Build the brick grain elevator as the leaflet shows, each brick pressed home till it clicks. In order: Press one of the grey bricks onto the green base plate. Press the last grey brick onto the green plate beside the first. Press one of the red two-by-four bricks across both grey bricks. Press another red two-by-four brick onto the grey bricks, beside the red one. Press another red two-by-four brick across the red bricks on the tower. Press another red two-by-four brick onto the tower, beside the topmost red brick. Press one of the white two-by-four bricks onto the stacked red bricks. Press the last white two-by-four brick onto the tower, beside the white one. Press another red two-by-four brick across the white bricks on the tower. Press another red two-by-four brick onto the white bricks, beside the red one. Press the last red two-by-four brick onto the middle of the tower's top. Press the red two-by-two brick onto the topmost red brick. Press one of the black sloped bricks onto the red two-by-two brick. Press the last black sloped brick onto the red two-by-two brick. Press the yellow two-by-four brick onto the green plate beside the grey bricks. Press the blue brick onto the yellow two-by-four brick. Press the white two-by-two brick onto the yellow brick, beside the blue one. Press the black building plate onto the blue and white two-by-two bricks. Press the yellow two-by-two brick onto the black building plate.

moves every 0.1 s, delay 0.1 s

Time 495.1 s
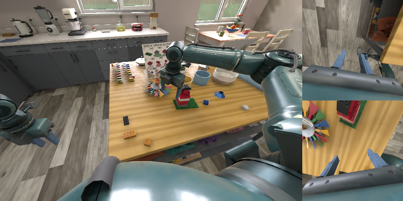C543 R527586359503600508571503430087e594533323 L399601297500600500598500520041e371528231 E480544

R468500478501481500500
R468500478501481500500
R468500477502482499500 L500500500
R468500477502482499500e478495509
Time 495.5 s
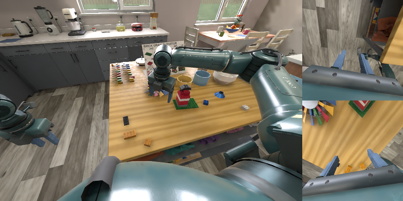C543 R513586349502599511588504453087e586534327 L399601297500600500598500520041e371528231 E480544

R468500477501481499500
R469500477501481499500
R468501477501481499500
R468500478501481500500
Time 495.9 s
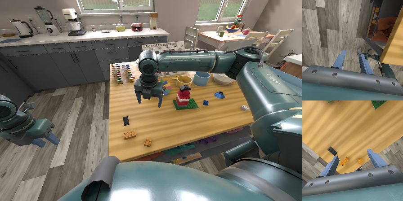C543 R500587339500599514598503478087e576533330 L399602297500600500598500520041e371528231 E480544

R468499477501481500500
R468499477501482500500
R468500477502482499500
R468502477502482499500e468497502
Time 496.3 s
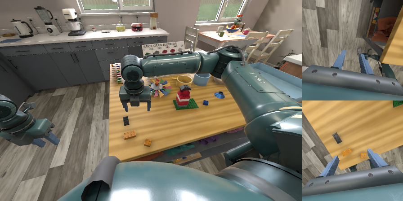C543 R486586330497599515600502506087e563533333 L399602297500600500598501520041e371528231 E480544

R470508478501482499500e467499500
R473516481501484500500
R484533488500490500500
R494546495
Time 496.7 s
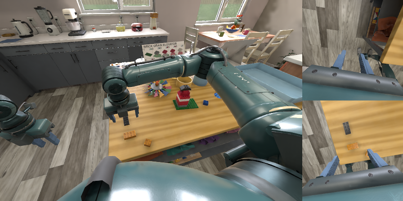C543 R474591321495599516595500530087e550534333 L399602297500600500598500520041e371528231 E480544

R500550499500500500500
R501546500
R500536499e497517498
R500525500e499509499
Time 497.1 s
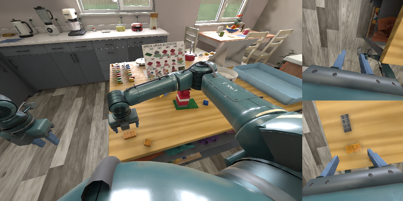C543 R474611321495599516595500531087e547544333 L399602297500600500598500520041e371528231 E480544

R500515500
R501510500
R500505500
hold
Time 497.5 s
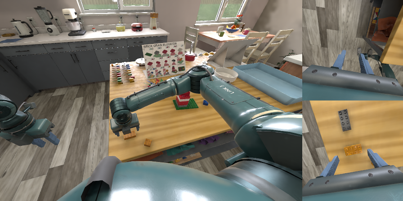C543 R474618321495599516595500531087e546548332 L399602297500600500598500520041e371528231 E480544

hold
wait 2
R500508503500501500500
R500517506
R500522505500501500500
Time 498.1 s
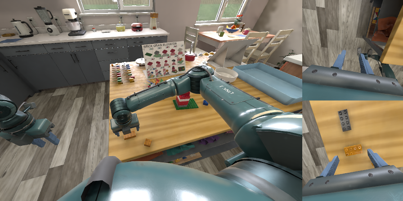C543 R473619321495599516595500530087e546549332 L399602297500600500598500520041e371528231 E480544

R500522503
R500517501
R500512500
hold
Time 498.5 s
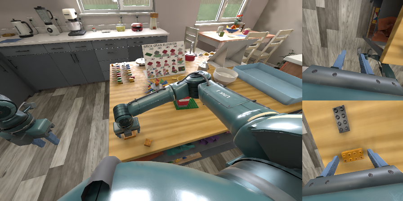C543 R473627323495599516596500529087e546553331 L399602297500600500598500520041e371528231 E480544

hold
R500500500
R500500500500500500460
R500500500500500500460
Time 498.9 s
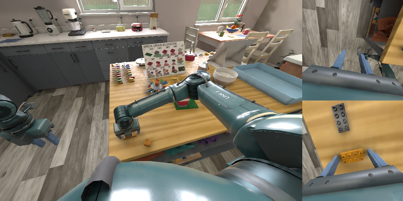C543 R473629323495599516596500529087e546554331 L399602297500600500598500520041e371528231 E480544

R500500500500500500460
R500500500500500500460
R500500500500500500460
R500500500500500500490
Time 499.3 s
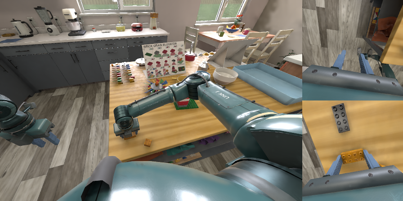C543 R473629323495599516596500529063e546554331 L399602297500600500598500520041e371528231 E480544

R500500500500500500490
R500500500500500500490
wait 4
R504488502500499500500
R508475505500497500500
R512461508500496500500e518475506
R514452509500495500500e522468506
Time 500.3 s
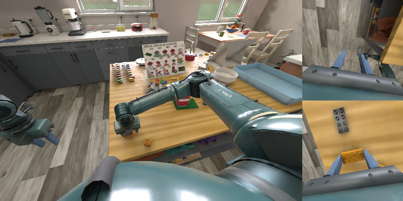C543 R474626323495599516595500530062e549552332 L399602297500600500598500520041e371528231 E480544

R515447510500494500500
R516446510500493500500
R517446511500493500500
R518447512499493499500
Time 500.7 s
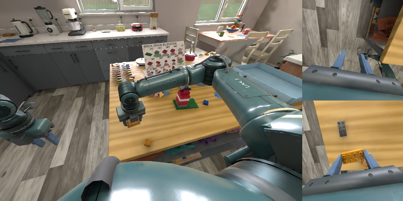C543 R481602328493598516592500539062e558539333 L399602297500600500598500520041e371528231 E480544

R523452515499491499500
R530458519500489500500e536479492
R539471524500485500500
R545484527500483500500
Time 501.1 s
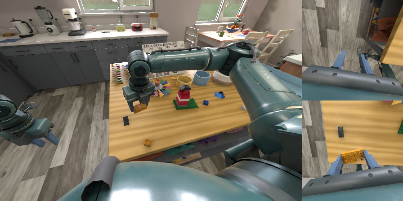C543 R489584333491599515587500549062e571529331 L399602297500600500598500520041e371528231 E480544

R548494530500482500500
R548499530500481500500
R548500530500480500500
R549501529500480499500e535503479
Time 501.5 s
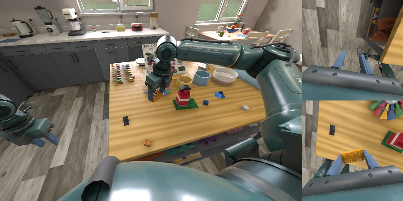C543 R511577346487598512570501571062e591530324 L399601297500600500598500520041e371528231 E480544

R549500529500481499500
R549500530501481500500
R549501530501481500500
R549501529500481500500
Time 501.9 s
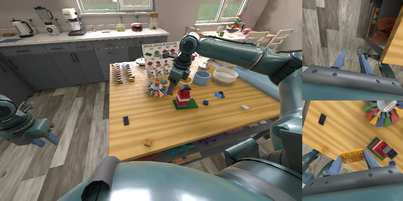C543 R532577358484599507548501588062e604532316 L399602297500600500598500520041e371528231 E480544

R549500529500481500500
R549500530500480500500
R549500529501480499500e502498498
R549502529501481499500e499497501
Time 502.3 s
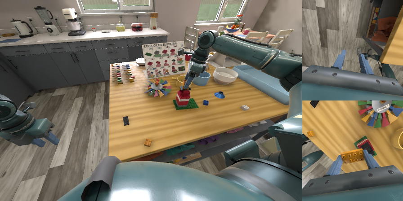C543 R552577370482598503522501598062e609534311 L399602297500600500598500520041e371528231 E480544

R547509528501482500500
R543520525500483500500
R531535518500487499500
R517548511501492499500
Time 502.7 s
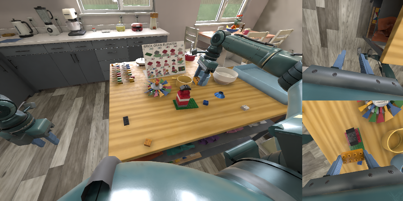C543 R572581381482598498496501600062e608534313 L399602297500600500598500520041e371528231 E480544

R507555504
R502556501
R500554500500500500500e494514505
R499550500
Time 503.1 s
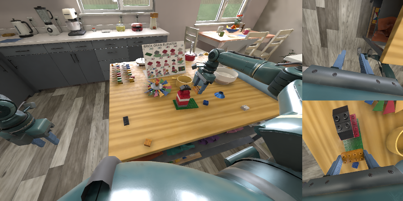C543 R577603384483599497489501599062e606541314 L399602297500600500598500520041e371528231 E480544

R499539499
R500528499
R500516500
R500510500
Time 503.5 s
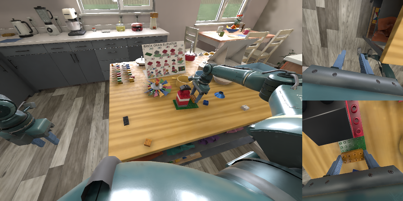C543 R577620384483598497488501599062e603546315 L399601297500600500598500520041e371528231 E480544

R500505500
hold
hold
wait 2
R498503500501500500500
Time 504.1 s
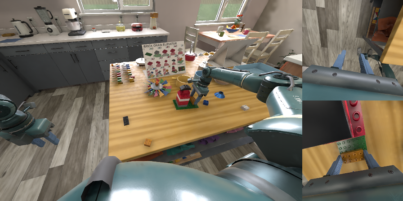C543 R577623384483599497489501599062e603547316 L399601297500600500598500520041e371528231 E480544

R496506501502500500500
R497507501
R499506501
R500504500
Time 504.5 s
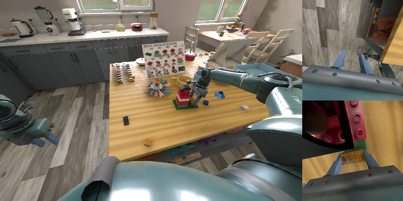C543 R576625385483599499489499599062e603548316 L399601297500600500598500520041e371528231 E480544

R500503500
hold
R501501500
hold
R500501500
R499501500
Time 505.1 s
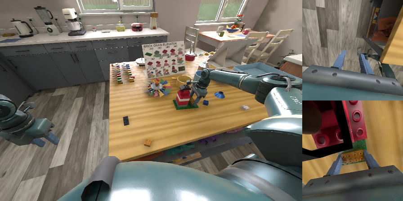C543 R576626385483599499489499599062e602549316 L399601297500600500598500520041e371528231 E480544

R499501499
hold
R500502500
R500507500
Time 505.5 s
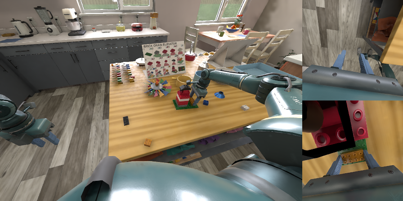C543 R576626385483599499489499599062e603549316 L399601297500600500598500520041e371528231 E480544

R500513500
R499516500500500499500
R499518500
hold
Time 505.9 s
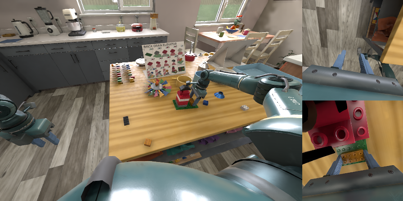C543 R576627385483599499489499599062e602550317 L399602298500600500598500520041e371528232 E480544

hold
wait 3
R500508500
R500501500500500500511
R500500500
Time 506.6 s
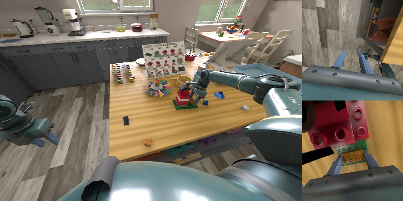C543 R576627385483599499489499599062e602550317 L399602298500600500598500520041e371528232 E480544

hold
hold
R500497500
R504490500500502500500
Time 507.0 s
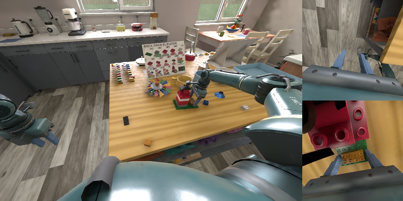C543 R576626385483599499489499599073e602549316 L399601297500600500598500520041e371528231 E480544

R509480500500505500483
R517473501500509500500
R524473501499513500500e511486493
R528481501499516500500
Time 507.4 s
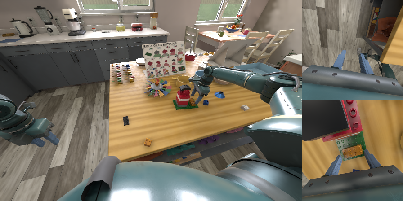C543 R580619385483599500496499600064e605547314 L399601297500600500598500520041e371528231 E480544

R530490501500517500500
R532499501500518500500
R530503501500517500500
R524506500500514500500
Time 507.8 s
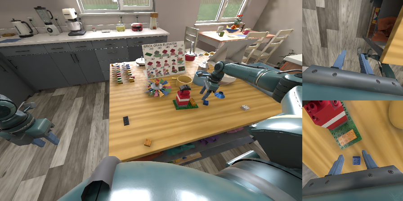C543 R592614385484599504520500598056e610544310 L399602297500600500598500520041e371528231 E480544

R518506500500510500500
R512506501500506500500
R508505501500504500500
hold
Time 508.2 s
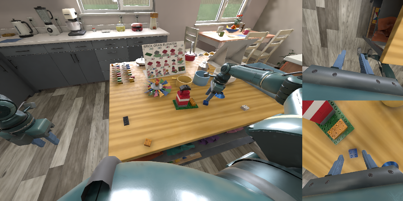C543 R600617385484599506535500594056e611544309 L399602297500600500598500520041e371528231 E480544

hold
hold
hold
hold
R501508498
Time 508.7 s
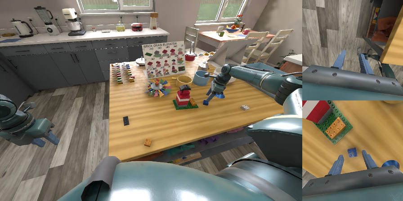C543 R601617385484599506537500593056e611545309 L399602297500600500598500520041e371528231 E480544

R501517497500501500500
R501522497
R500521499
R499517499
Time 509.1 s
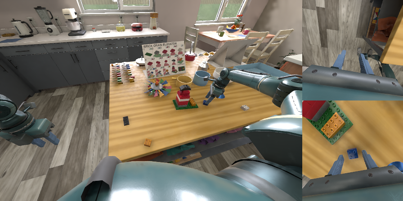C543 R602623384484599507538500593056e610547309 L399602297500600500598500520041e371528231 E480544

R499511500
R500506500
hold
hold
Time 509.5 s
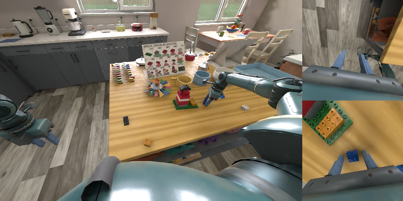C543 R601628384484599507538500593056e609549310 L399602297500600500598500520041e371528231 E480544

R500500500500500500460
R500500500500500500460
R500500500500500500460
R500500500500500500460
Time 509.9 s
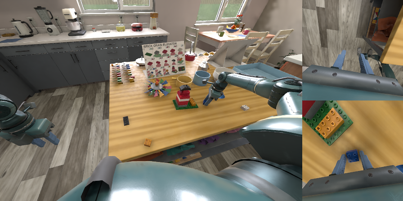C543 R601628384484599507538500593041e609549310 L399602297500600500598500520041e371528231 E480544

hold
hold
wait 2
R497489500500498500500
R492478501500495500500
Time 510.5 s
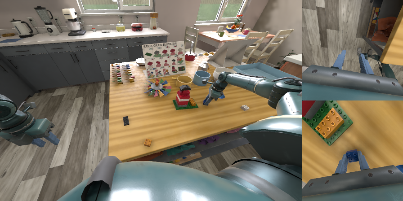C543 R601628384484599507538500593030e609549310 L399602297500600500598500520041e371528231 E480544

R484470503500491500500
R476471504500487501500e497487506
R471479505500484501500e493492508
R469489506500483500500e489497510
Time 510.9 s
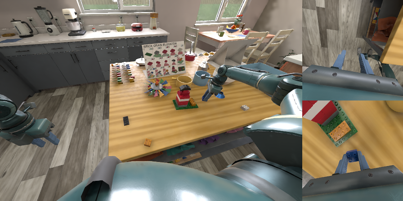C543 R595618385483598505526500597030e610545310 L399602297500600500598500520041e371528231 E480544

R469498505500482500500
R470502505500483501500
R475505504501486501500
R481507503501490500500
